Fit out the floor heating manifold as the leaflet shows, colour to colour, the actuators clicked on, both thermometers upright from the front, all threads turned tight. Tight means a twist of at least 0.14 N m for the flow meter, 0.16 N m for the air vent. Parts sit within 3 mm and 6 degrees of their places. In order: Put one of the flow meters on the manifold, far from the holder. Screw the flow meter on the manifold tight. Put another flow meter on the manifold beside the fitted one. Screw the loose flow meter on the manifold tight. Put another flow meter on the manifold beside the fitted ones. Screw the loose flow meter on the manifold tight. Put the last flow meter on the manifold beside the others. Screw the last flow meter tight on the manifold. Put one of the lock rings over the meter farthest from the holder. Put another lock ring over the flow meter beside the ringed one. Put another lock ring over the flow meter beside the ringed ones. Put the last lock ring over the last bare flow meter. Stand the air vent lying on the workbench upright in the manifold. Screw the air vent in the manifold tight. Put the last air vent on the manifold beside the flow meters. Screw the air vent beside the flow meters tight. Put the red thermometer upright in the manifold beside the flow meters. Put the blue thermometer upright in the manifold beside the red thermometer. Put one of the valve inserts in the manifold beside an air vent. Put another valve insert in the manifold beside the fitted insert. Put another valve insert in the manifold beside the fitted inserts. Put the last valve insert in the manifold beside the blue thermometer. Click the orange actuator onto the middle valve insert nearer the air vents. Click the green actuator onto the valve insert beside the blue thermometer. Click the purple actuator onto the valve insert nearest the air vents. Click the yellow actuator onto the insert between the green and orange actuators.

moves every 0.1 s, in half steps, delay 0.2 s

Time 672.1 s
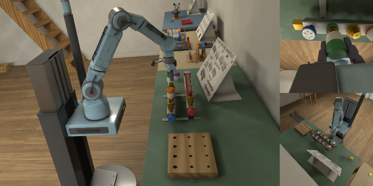C527 R527660616500600500516500401041e468562589

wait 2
R502506500
R502514500
R502520500
R500524500
R500526500
R500524500
R500514500
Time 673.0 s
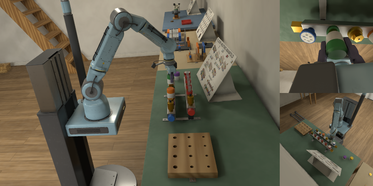C527 R528664616500600500516500401041e470563589

hold
hold
hold
R500508500
R500518500
R500522500
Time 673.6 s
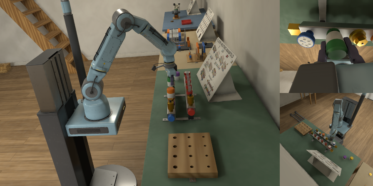C527 R528668616500600500516500401041e472565590

R500522500
R500522500500500500500
hold
R500522500
hold
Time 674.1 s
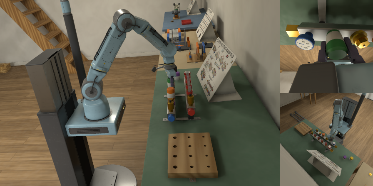C527 R528670616500600499516499401041e473565590

R500520500
R500514500
R500504500
R500498500
R500494500
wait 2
R500496500
R500498500502500500510
R500500500
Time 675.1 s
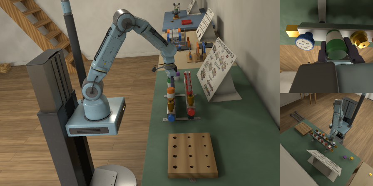C527 R528670616500600499516499401041e473565590

hold
hold
R500500500
R500500502
R499498506
R499484506
